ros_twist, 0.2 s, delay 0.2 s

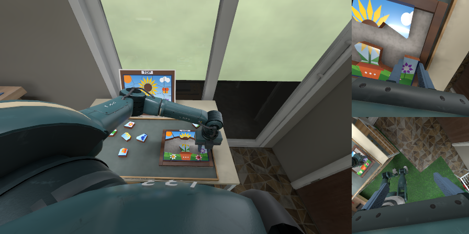R 362 -316 1281, 0 0 -100, 0 -100 0, 110. L 442 94 812, 0 1 -100, 51 -86 -1, 34. Base. Head 32 46. Camera 98 43 1369, 59 37 -72, 53 -85 0

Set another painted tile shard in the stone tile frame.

right_twist: {linear: {x: 0.000, y: 0.000, z: 0.000}, angular: {x: 0.00, y: 0.00, z: 0.00}}
right_gripper: {position: 0.110}
left_twist: {linear: {x: 0.001, y: -0.001, z: 0.002}, angular: {x: 0.00, y: 0.00, z: 0.00}}
left_gripper: {position: 0.049}
cmd_vel: {linear: {x: 0.000, y: 0.000}, angular: {z: 0.00}}
head: {pan: 0.00, tilt: 0.00}
